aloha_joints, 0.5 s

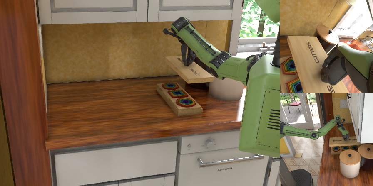R joints 50 60 58 -108 65, 403 -716 208, -2 0 -100, -39 -92 0, 19, tips 14 28 124, 24 62 125, 6 63 125, -10 38 58. Torso joints 750. Base. Camera 163 869 710, 27 -88 -39, -95 -30 2
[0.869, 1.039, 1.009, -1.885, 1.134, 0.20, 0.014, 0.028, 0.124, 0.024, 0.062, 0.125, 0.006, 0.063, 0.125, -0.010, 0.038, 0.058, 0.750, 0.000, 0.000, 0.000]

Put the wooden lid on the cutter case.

[0.824, 0.982, 0.985, -1.835, 1.183, 0.05, 0.016, 0.045, 0.119, 0.022, 0.054, 0.122, 0.006, 0.055, 0.121, -0.010, 0.038, 0.058, 0.750, 0.000, 0.000, 0.000]
